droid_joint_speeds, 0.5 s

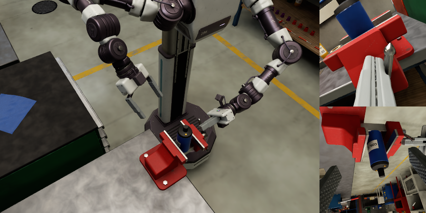R joints 60 131 -63 137 -38 18 91, 298 -439 234, 56 25 -79, -40 92 0, 102. L joints 63 4 -115 83 26 9 -159, 418 -292 97, 1 -100 0, -71 -1 -71, 0. Torso joints 792. Camera 774 -729 950, -50 35 -79, 56 83 1

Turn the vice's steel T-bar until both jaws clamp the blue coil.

[0.00, 0.00, -0.01, -0.01, 0.00, 0.01, -0.01, 0.02, -0.31, -0.09, -0.08, -0.32, 0.11, 0.19, -0.14, 1.00, 0.000]
